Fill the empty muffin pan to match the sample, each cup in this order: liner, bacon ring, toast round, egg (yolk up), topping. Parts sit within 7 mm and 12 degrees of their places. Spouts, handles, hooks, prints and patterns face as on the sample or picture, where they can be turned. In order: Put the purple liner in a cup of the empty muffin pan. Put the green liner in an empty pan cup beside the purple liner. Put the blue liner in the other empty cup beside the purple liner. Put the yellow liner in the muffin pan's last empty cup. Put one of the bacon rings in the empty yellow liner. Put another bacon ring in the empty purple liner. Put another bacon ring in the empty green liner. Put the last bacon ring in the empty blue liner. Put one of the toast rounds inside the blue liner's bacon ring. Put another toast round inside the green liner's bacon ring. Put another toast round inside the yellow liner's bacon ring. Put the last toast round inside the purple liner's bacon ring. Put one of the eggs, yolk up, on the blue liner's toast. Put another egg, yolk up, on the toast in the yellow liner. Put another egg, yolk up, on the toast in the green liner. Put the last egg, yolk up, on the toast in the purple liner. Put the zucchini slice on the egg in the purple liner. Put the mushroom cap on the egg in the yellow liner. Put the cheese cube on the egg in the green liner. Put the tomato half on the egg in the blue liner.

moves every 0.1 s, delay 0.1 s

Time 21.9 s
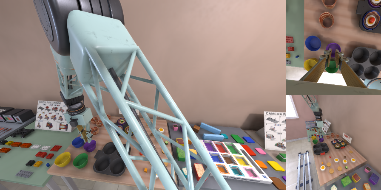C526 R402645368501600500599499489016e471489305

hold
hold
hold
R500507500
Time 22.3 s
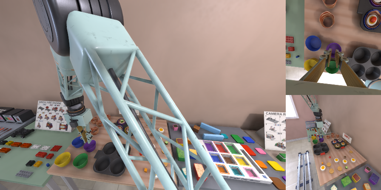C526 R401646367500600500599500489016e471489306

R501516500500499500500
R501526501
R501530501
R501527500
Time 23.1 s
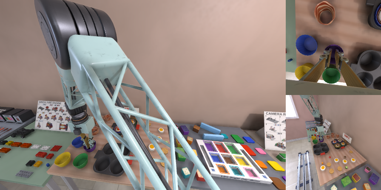C526 R402661368500600500599500489016e466496310

hold
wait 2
R500501500500500500521
R500502500
hold
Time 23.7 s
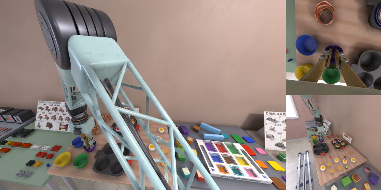C526 R402662368500600500599500489016e466496311

hold
hold
hold
R501496500
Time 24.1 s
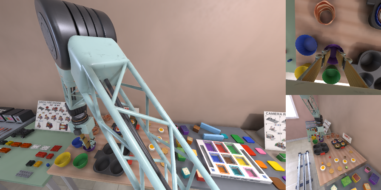C526 R402662368500600500599500489035e466496311

R503492499
R508485498
R514480498500501500500
R522476496
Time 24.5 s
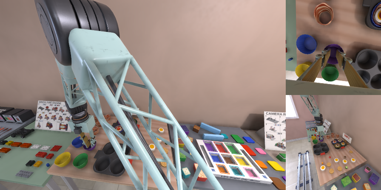C526 R404657367500600500599500489035e468494309

R529477494500501500500
R537481493
R543487492499502499500
R546495492499502499500
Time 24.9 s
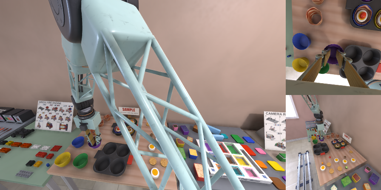C526 R418648364499600501599501488035e478484305

R545501492499502499500
R539504493
R531505494
R522504496500501498500
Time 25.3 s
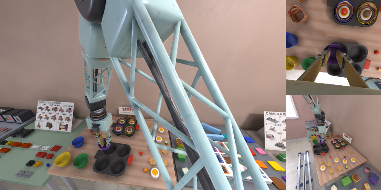C526 R435649361498600500599502485035e489476302

R513503498
R507502498
hold
hold
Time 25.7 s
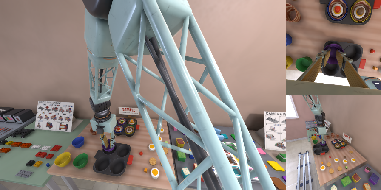C526 R442650360499600501599501484035e492475302

hold
R500506500
R499512500
R499518500
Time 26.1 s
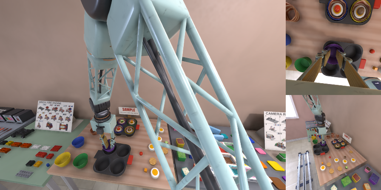C526 R442652360500600500599500484035e492476303

R499521500
R499518500500500500500
R500512500
R500506500500500500500
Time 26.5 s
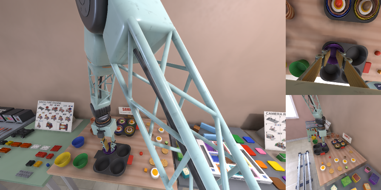C526 R441659360500600500599500484035e488480307

hold
hold
hold
hold
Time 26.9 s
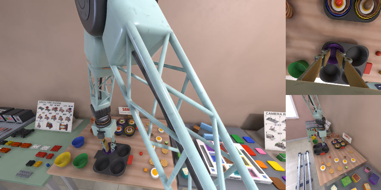C526 R441660360500600500599500484035e487481308

R500500500500500500490
R500500500500500500490
R500500500500500500490
R500500500500500500490
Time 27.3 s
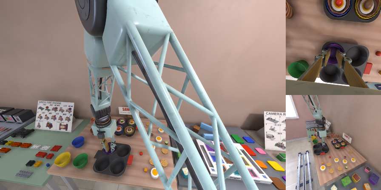C526 R441660360500600500599500484028e487481308

R500500500500500500488
hold
hold
hold
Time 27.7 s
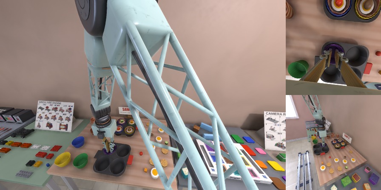C526 R441660360500600500599500484016e487481308

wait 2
R500496500
R500490500
R500481500
R499475499
R495472497
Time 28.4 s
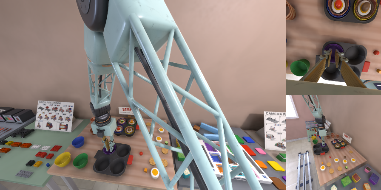C526 R441656360500600500599500484016e489478305

R488473495
R479481491
R471489486499499500500
R462499483500498500500
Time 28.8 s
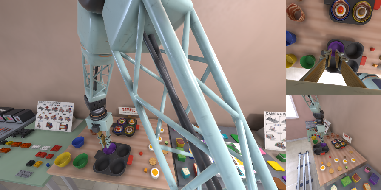C526 R436645358500600500599500484016e491474299

R457506480500498500500
R453510479
R455511479499498501500
R459510481
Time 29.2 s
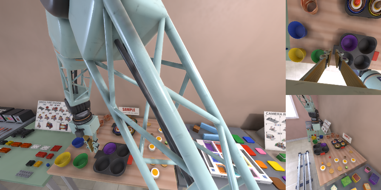C526 R421646350501600501599499486016e480478295

R465509484
R475507489500499502500
R484504493
R492502496
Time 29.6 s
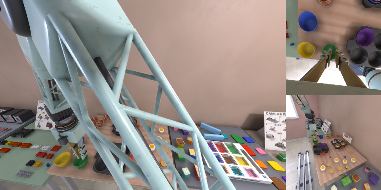C526 R403650342501600500599499488016e470483293

hold
R499500500
R500500500
hold
